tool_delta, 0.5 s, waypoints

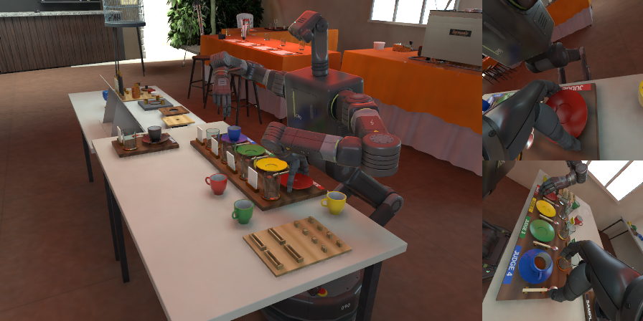R -60 469 1589, 0 100 0, 10 0 -99, 74, tips 14 2 124, 24 91 125, 6 92 126, -10 41 66, -21 39 59. L 198 581 1147, 12 99 -1, -53 5 -85, 96, tips 16 16 121, 21 -109 122, 4 -109 125, -12 -106 121, -28 -102 104. Base. Camera 622, 1 40 91, 100 -1 0

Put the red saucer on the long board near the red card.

R499500501500500500499t500501500i500500500m500500500r500500500l500500500 L500500502500500500499t500503499i500497499m500499499r500499500l500498499 B500500500
